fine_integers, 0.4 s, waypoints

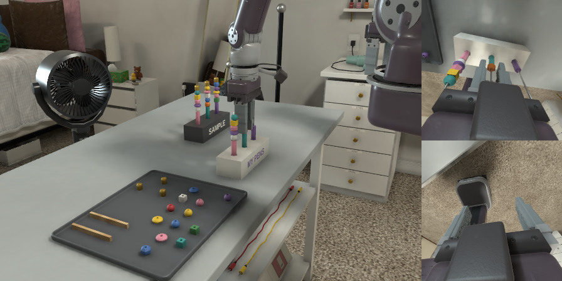R 313 -271 997, 0 0 -100, 0 -100 0, 94. L 469 108 884, -1 0 -100, 31 -95 0, 25. Base. Camera -163 826 1206, 68 -65 -35, -69 -72 -1
31321,-27054,99698,-31405,0,28,9400,46917,10820,88356,30991,4931,-100,2475,0,0,0

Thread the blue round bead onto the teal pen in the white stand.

31341,-27079,99685,-31407,0,40,9400,46900,10950,94011,30993,4930,-96,2475,1,-21,-4
